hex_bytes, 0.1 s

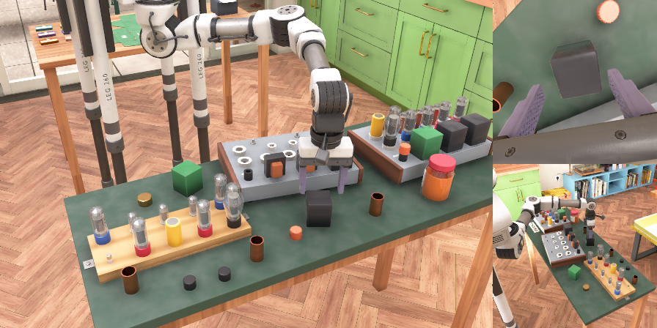R 163 636 885, 0 100 0, -100 0 1, 75. Base. Camera 729, -1 54 84, 100 1 0

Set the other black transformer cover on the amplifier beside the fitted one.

80480C86580080080050A800800800
